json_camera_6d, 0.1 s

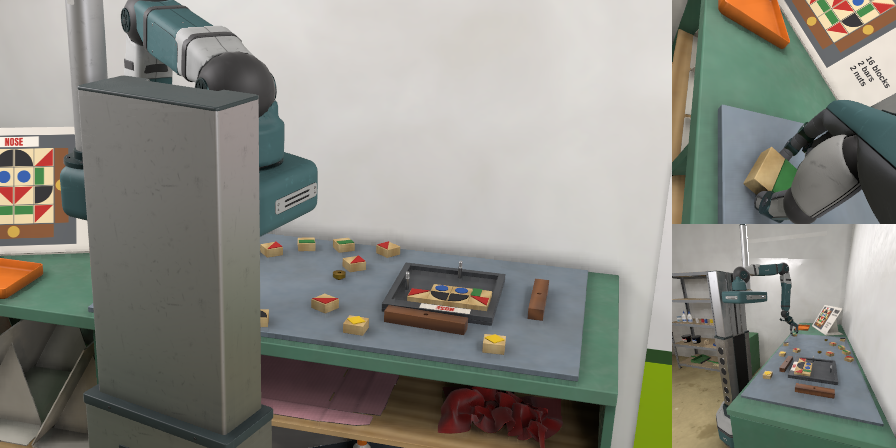R -406 141 1956, 2 93 36, -57 -28 77, 22, tips 15 21 124, 15 72 125, 7 43 69. Base. Camera 821, 2 -94 -33
{"arm": {"position": [-0.406, 0.141, 1.956], "rotation": [-0.822, 0.221, -0.525, -0.569, -0.282, 0.772], "gripper": 0.022, "thumb": [0.015, 0.021, 0.124], "index": [0.015, 0.072, 0.125], "middle": [0.007, 0.043, 0.069]}, "base": [0.000, 0.000, 0.000]}

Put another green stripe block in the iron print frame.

{"arm": {"position": [-0.408, 0.142, 1.957], "rotation": [-0.697, 0.385, -0.605, -0.710, -0.250, 0.659], "gripper": 0.007, "thumb": [0.016, 0.026, 0.124], "index": [0.016, 0.067, 0.124], "middle": [0.007, 0.043, 0.066]}, "base": [0.000, 0.000, 0.000]}
